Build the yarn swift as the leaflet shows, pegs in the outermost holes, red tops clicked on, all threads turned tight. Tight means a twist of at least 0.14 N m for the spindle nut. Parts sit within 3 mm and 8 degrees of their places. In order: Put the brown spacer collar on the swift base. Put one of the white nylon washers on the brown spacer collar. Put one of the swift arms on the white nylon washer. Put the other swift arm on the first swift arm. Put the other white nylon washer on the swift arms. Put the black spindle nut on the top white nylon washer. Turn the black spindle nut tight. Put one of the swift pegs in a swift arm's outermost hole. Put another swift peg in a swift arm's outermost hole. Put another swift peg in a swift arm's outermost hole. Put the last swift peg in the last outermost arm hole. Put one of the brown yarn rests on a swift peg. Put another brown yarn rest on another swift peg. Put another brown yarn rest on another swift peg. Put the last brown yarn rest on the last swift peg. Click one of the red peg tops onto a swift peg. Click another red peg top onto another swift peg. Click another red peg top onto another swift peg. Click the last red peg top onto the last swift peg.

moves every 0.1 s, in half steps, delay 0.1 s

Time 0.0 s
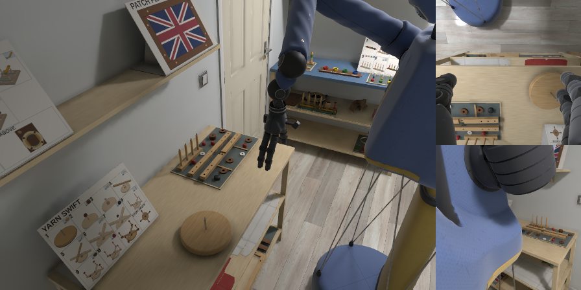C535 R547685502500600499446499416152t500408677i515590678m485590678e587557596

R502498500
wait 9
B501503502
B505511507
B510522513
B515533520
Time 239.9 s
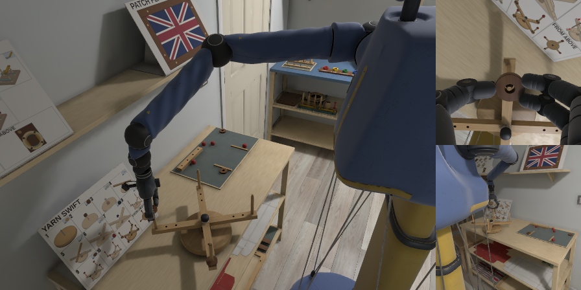C535 R427728469500600499486501599032t500472658i515526660m485526660e497596541

R501532497
R502548499
R504560498
R502566499
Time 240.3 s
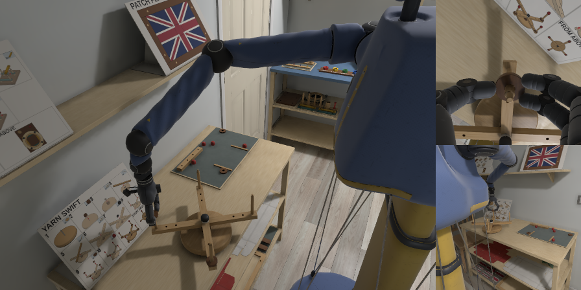C535 R427739469500600499486501599032t500472658i515526660m485526660e497603538

R502562499
R502556499
R501540497
R504526498
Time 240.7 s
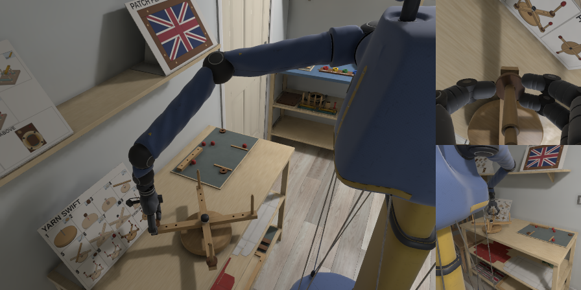C535 R426751469500600499486501599032t500472658i515526660m485526660e498611534

R502512499
hold
hold
hold
hold
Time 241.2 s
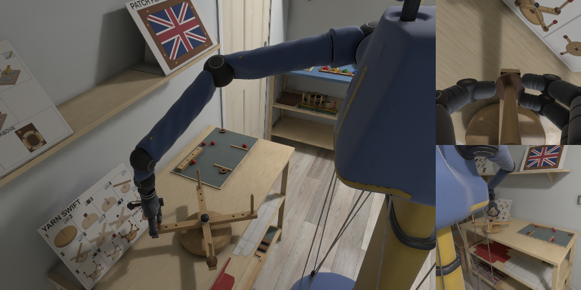C535 R426752469500600499486501599032t500472658i515526660m485526660e498613534

hold
R504500498
R504502500
hold
hold
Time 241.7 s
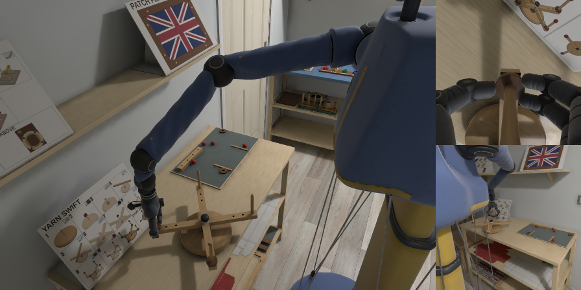C535 R427752469500600499486501599032t500472658i515526660m485526660e498613534

hold
Rt500502499i500498499m500497499
Rt500501500i500499500m500499500
Rt500498500i500502500m500502500
Rt500497500i500503500m500503500
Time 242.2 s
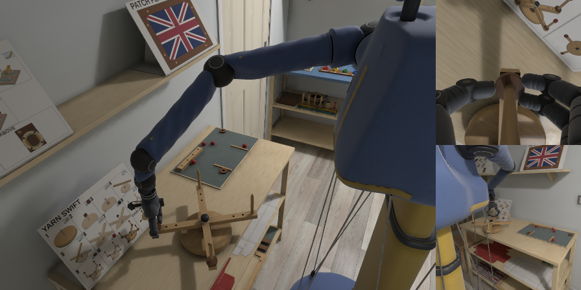C535 R427752469500600499486501599034t500471658i515527660m485526660e498613534

Rt500496500i500504500m500504500
Ri500504500m500504500
hold
Rm500502500
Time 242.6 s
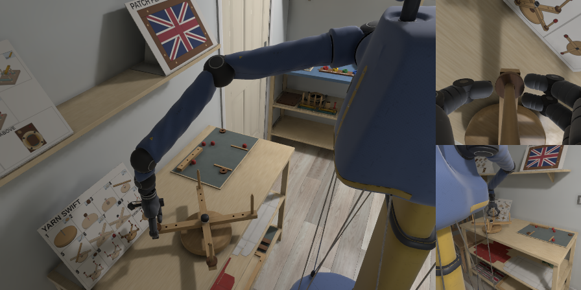C535 R427752469500600499486501599043t500467658i515532660m485532660e498613534

hold
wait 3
R502478499
R502456499
R502428499
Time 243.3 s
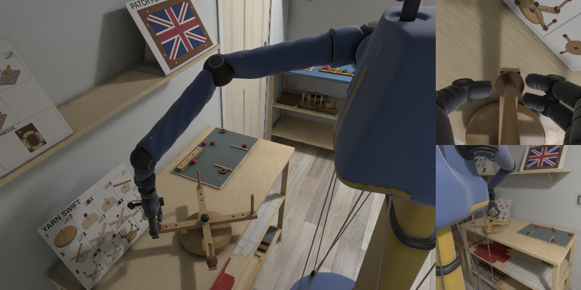C535 R426748469500600499486501599043t500467658i515532660m485532660e498610536

R504410498
R502388499
R504384505t500498500i500502500m500502500
R517410534
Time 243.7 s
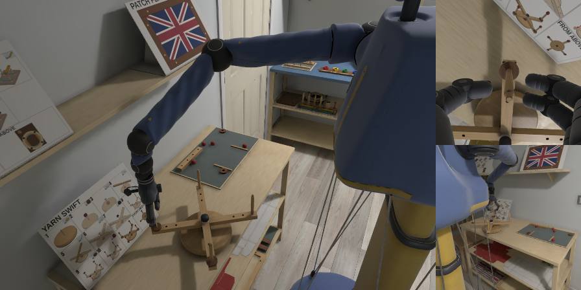C535 R427725470499600499486501599044t500466658i515533660m485532660e497595542

R533454571499502498500m500502500
R545492603499504498500
R551510615499504498500
R551520617501506497500
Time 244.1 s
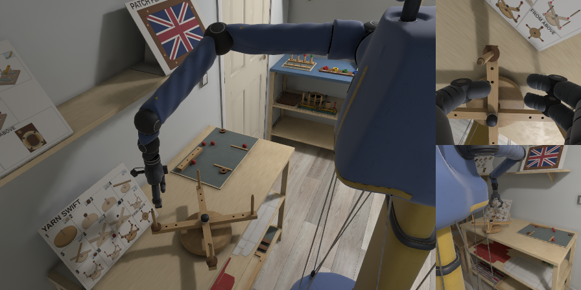C535 R436724491499600499488501599047t500465658i515534660m485534660e501590563

R551522617501506497500
R551522613501506497500
R550522614501506497500
R550522614499508498500
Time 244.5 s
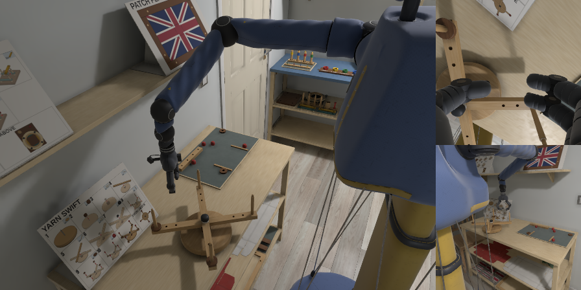C535 R446729515500600499493501600047t500465658i515534660m485534660e508590586

R548522614500508500500
R548524614502508499500
R548524614502508499500
R547524613499508498500
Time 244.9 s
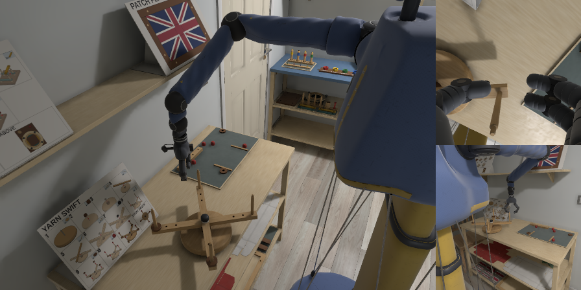C535 R455733537500600499498501600047t500465658i515534660m485534660e519592606

R548522614499508498500
R548522614500508500500e558506577
R545522613502508499500
R543522614502510499500
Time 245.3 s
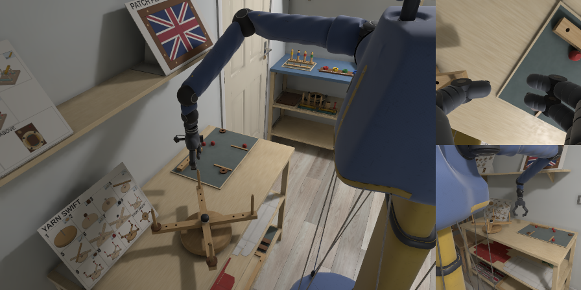C535 R466739564500600499505501600047t500465658i515534660m485534660e532593623

R543522614500510500500
R544522616500510500500
R543522614500510500500
R542522615502508499500e575528561
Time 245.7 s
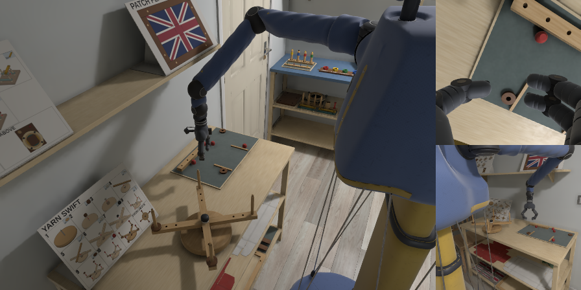C535 R474744586500600499511501599047t500465658i515534660m485534660e547595638

R540522618502508499500e575534557
R540522618502508499500
R539522618501508502500
R538522617501508502500
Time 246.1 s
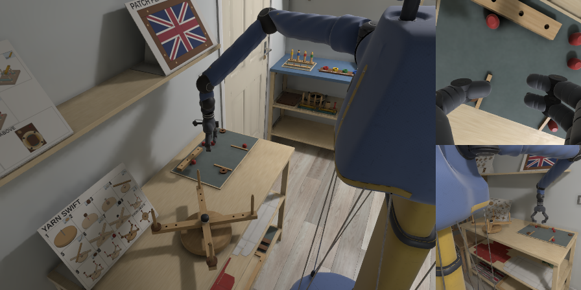C535 R483750614500600499518501598047t500465658i515534660m485534660e562599649

R538520617501510502500
R533518616502508499500
R534520618502508499500e537510521
R530520618501506502500e536510517
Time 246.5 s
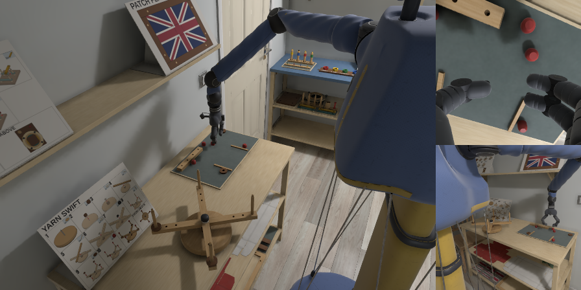C535 R490755639500600499523501597047t500465658i515534660m485534660e573601655

R529518621501506502500
R528516623503506501500
R523518619503506501500
R516514602
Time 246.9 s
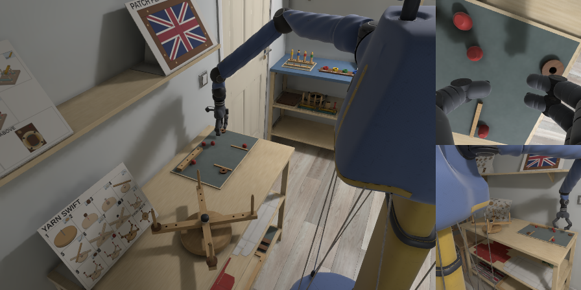C535 R494759662500600499527501596047t500465658i515534660m485534660e580603658

R511510585502504499500
R504504559
R502500539
R503498516
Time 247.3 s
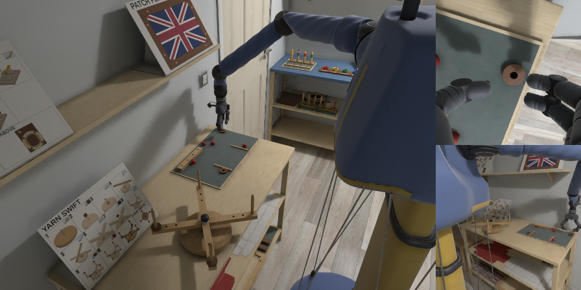C535 R496761677501600500529500596047t500465658i515534660m485534660e580605658

R503496503
R501496497501500502500
R501496497
hold
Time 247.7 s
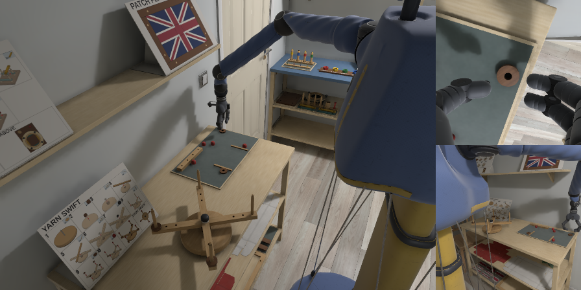C535 R496761677500600500529500596047t500465658i515534660m485534660e581605658

hold
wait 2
R500494496
hold
hold
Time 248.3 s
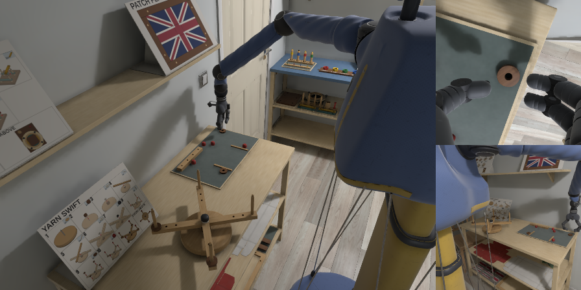C535 R496761677500600500528500596047t500465658i515534660m485534660e581605658

hold
R501520497
R498542496
R500548496
R500538496
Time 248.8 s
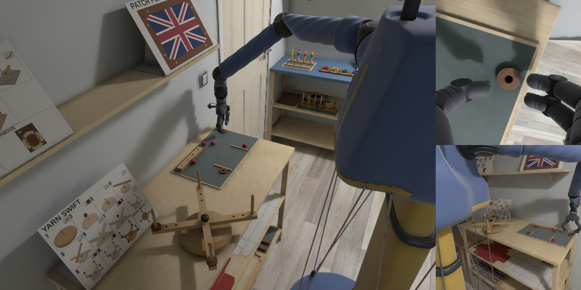C535 R495767676500600500528500596047t500465658i515534660m485534660e578610656

R503526497
R501516497
R504508498
R503504497t500503500i500496501m500496501
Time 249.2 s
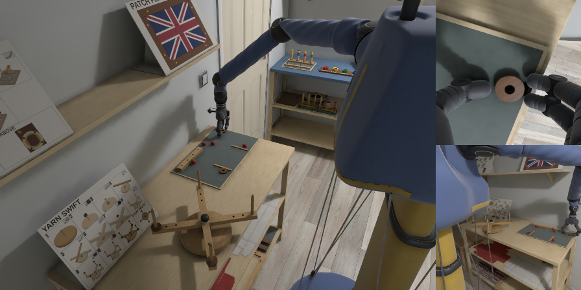C535 R495772676500600500529500596046t500465658i515533659m485533659e577613655

Rt500504500
hold
Rt500506501i500496501m500496501
Ri500496501m500496501
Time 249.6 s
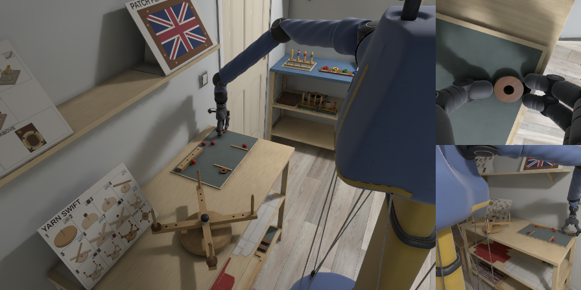C535 R495773677500600500529500596040t500468658i515530659m485530659e577613655

Ri500496501m500496501
Rt500498500i500499500m500495500
Rt500498500m500500501
Rt500501499i500499500m500499500
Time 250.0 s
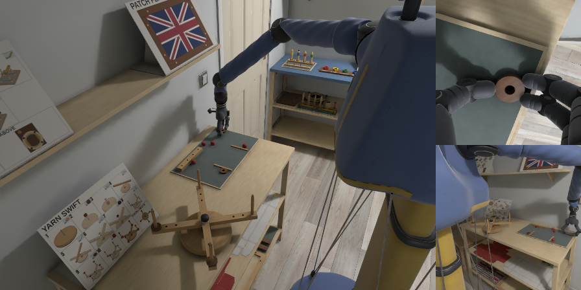C535 R495773677500600500529500596034t500470658i515527659m485526659e577613655

Rt500504499i500498500m500499500
Rt500505499i500497500m500498500
hold
Rt500504499i500496500m500496500
Rt500504499m500496499
Ri500495499
R502502495
R502494495
R504486494
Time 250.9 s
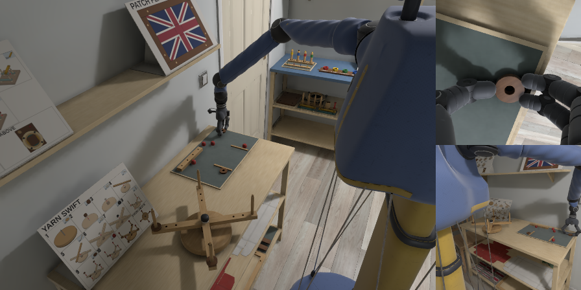C535 R495772676500600500529500596032t500472658i515526659m485526659e577613655

R504472489
R506458478t500503499i500497500m500497500
R510452452e510468509
R514450426500498500500e513466510
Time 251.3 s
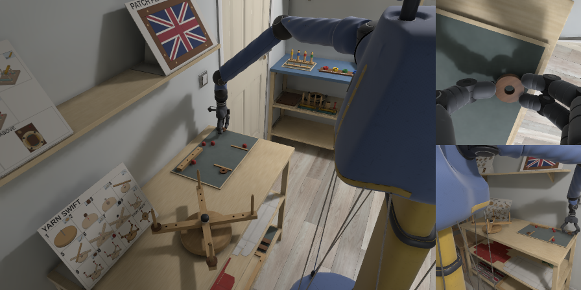C535 R497765670499600500528500596032t500471658i515527660m485526660e580607658

R518450401499494498500
R521448384499494498500t500504499m500497499
R523450377499494498500t500505498i500496498m500496498
R523452377499492498500i500495498
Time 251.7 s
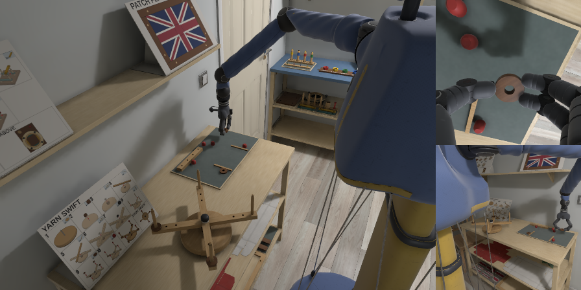C535 R500755646499600501524499597032t500472658i515526660m485526660e585600660

R523454377499492498500t500506498m500495498
R524456376499492498500
R521458373497492499500e484484494
R521458373497490499500e475484489
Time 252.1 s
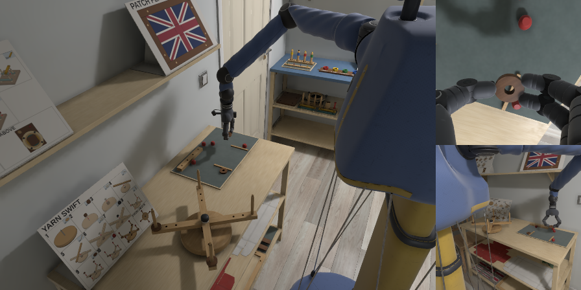C535 R504747624499600501519499598032t500472658i515526660m485526660e585596660

R524460374499490498500e470488487
R523458372499490498500e465490485
R524460374499490498500e459492481
R524462374499490498500e453492477
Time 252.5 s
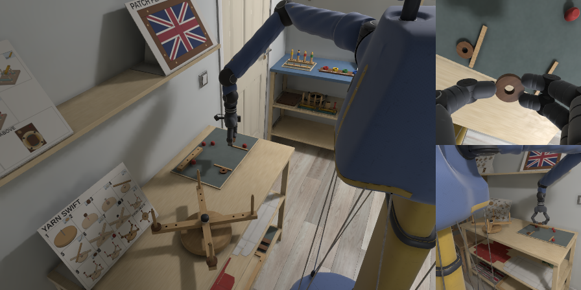C535 R509739598499600501512499599032t500472658i515526660m485526660e578593657

R521462373499490498500e446494471
R521462373499490498500t500504499m500496499e439494466
R522462375499490498500t500505498e435492461
R524464374499490498500m500495498e430492454
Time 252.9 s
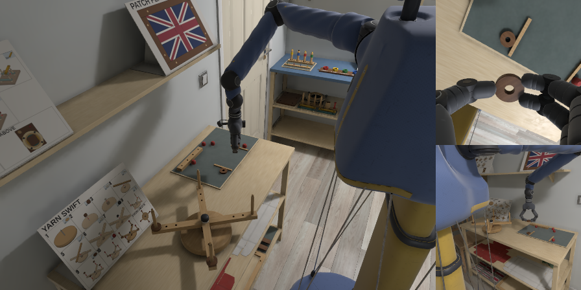C535 R513731572499600501504499600032t500472659i515526660m485526660e564591650

R524464374499490498500t500505498m500496498e426494450
R525464371499490498500m500495498e420496441
R520462371499490498500m500496499e417490434
R525472371499490498500t500504499i500496499e415498426
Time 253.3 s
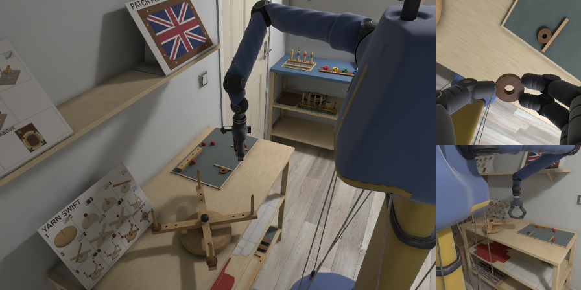C535 R518724546500600500497500600032t500472659i515526660m485526660e546589637

R521466373500490500500e417494420
R525466371500492500500m500497499e417492410
R525466371500492500500e416494402
R523468372499492498500m500496498e422494397
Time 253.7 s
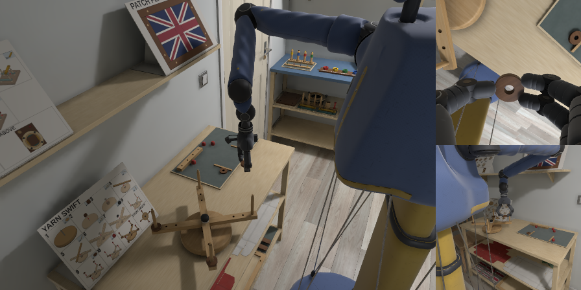C535 R522718520500600501491499600032t500471659i515526660m485526660e527588617

R522468370499492498500m500497499e425494389
R525480373500494500500e431502386
R521480388498496501500e445498400
R516484412500496500500e461500421
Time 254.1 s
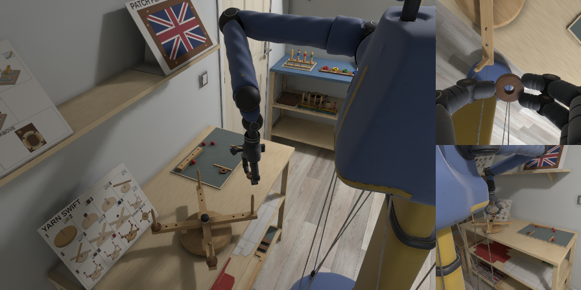C535 R526713494500600500487500599032t500471659i515526660m485526660e511586592

R512494438e475504448
R508500459e482490460
R505502481e493484484
Re499490498
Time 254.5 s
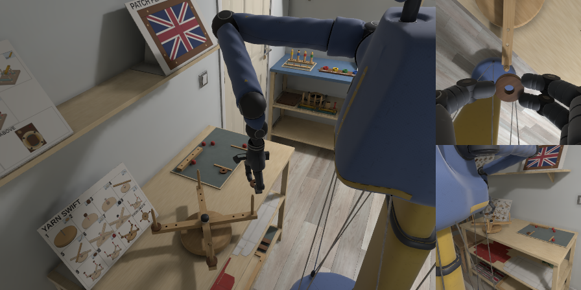C535 R528712485500600500485500599032t500471659i515526660m485526660e506584581

R503500497
hold
R498500496498500501500
R490516493497500499500
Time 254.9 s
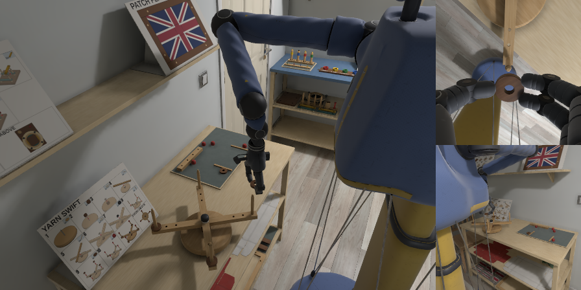C535 R528713485500600500485500599032t500471659i515526660m485526660e506584581

R485534491497500499500
R488544492497500499500
R496542495
R501532497
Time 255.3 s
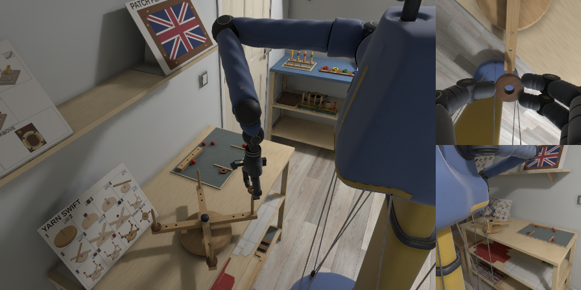C535 R525722484501600498485502599032t500471659i515526660m485526660e507592582

R504526498
R503520497
R501516497
R501514497
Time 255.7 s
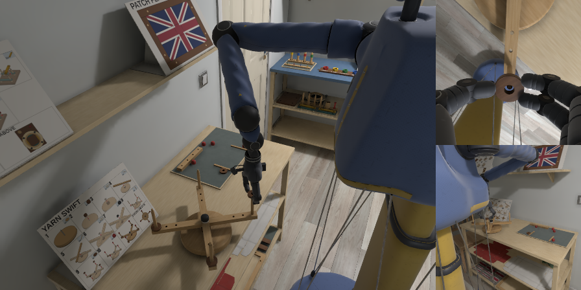C535 R525726484501600498485502599032t500471659i515526660m485526660e507596582

R501514497
R503516497
R501522497e502512499
R502538499
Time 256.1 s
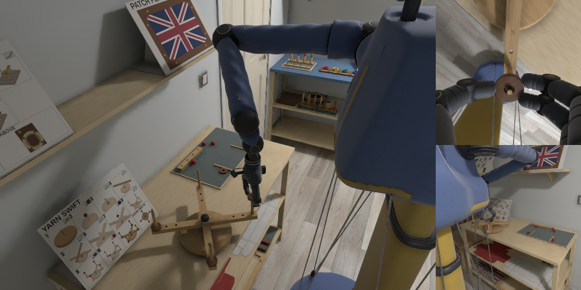C535 R525731484501600498485502599032t500471659i515526660m485526660e506599581

R501556497
R501566497
R502568499t500505498m500496498
R502558499
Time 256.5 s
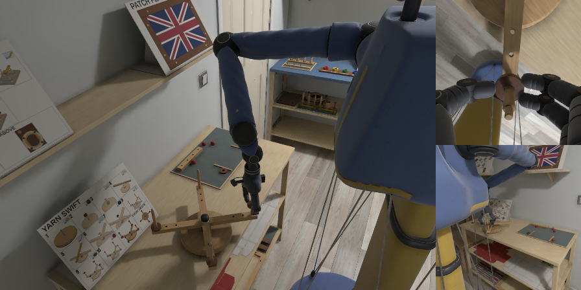C535 R525745484501600498485502599032t500471659i515526660m485525660e507609580

R501548497t500506497i500495498m500495498
R501532497
R503520497t500504499i500497499m500497499
R503508497t500504499
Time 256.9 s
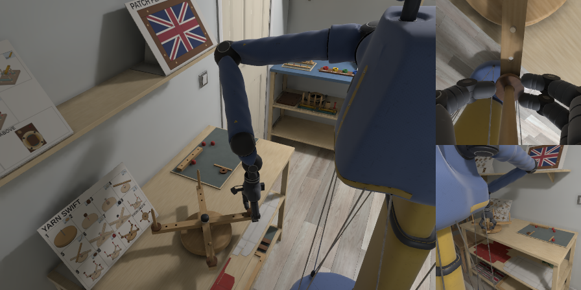C535 R525751484501600498486502599032t500472659i515526660m485526660e508615580

hold
hold
Rt500503499m500498499
Rt500501500i500499500m500499500
Rt500499500i500501500m500501500
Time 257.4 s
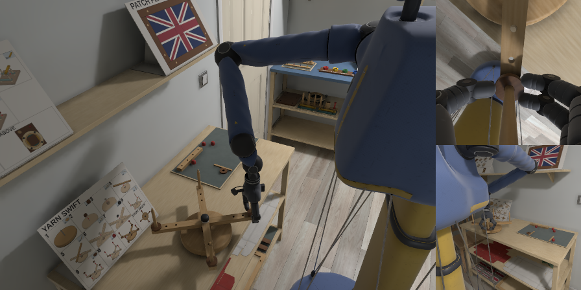C535 R525751484501600498486502599033t500471659i515526660m485526660e508616580

Rt500498500i500502500m500502500
Rt500497500i500504500m500504500
Rt500495500i500505500m500505500
Rt500497500m500505500
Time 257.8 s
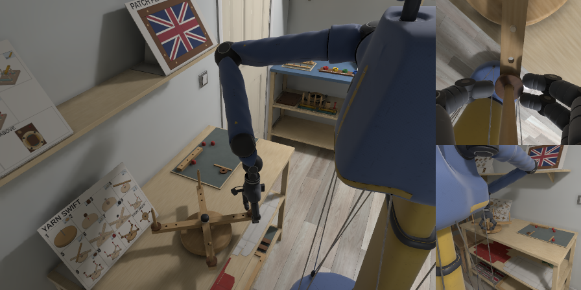C535 R525751484501600498486502599039t500468659i515530660m485529660e508616580

hold
hold
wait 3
R502500499
hold
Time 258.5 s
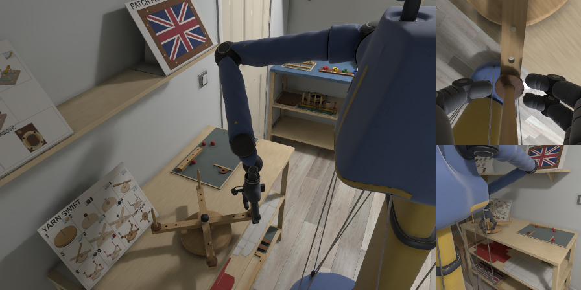C535 R525751484501600498486502599043t500466659i515532660m485532660e508616580

hold
hold
R501478497
R501456497
R501430497t500500499
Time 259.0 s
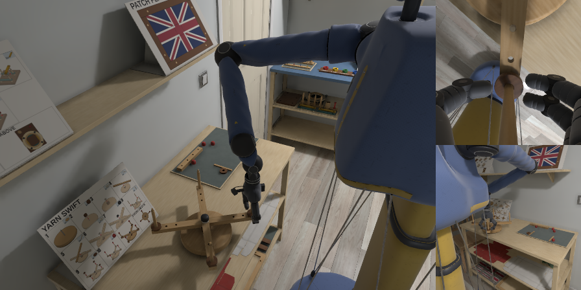C535 R525747484500600498486502599043t500466659i515532660m485532660e508613581

R503414497e493430505
R501392497
R499388503502502499500t500498500i500502500m500502500
R487416536502512499500
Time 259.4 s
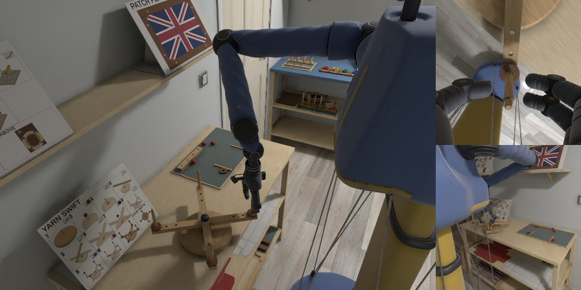C535 R525730484500600498486502599043t500466658i515532660m485532660e507596582

R475452572502528499500
R467488600501546497500
R465510609501558497500e560500613
R465524609502568499500
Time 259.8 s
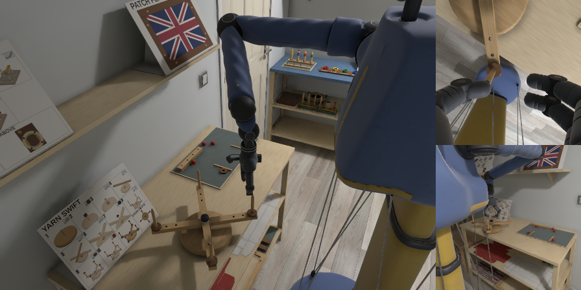C535 R519723503500600498515502599047t500465658i515534660m485534660e517592602

R464526603502576499500
R464532603502584499500
R465534605503588501500e570524591
R466538607503590501500e570524581
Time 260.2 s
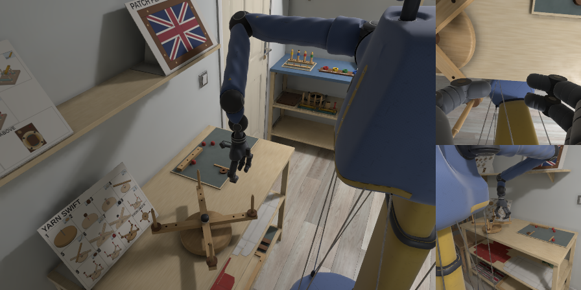C535 R512728523501600498562501579047t500465658i515534660m485534660e530596621

R465538605503592501500
R466540602503592501500
R467544599503590501500
R467546599503586501500e558534549
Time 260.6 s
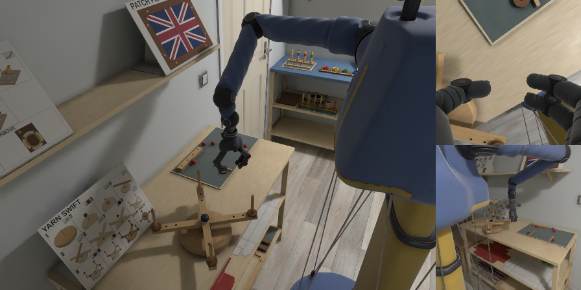C535 R504738548501600499599500515047t500465658i515534660m485534660e545603635

R466548598503580501500e553532540
R467556595503576501500e550536535
R469558590501568502500e545540528
R476560576501554502500
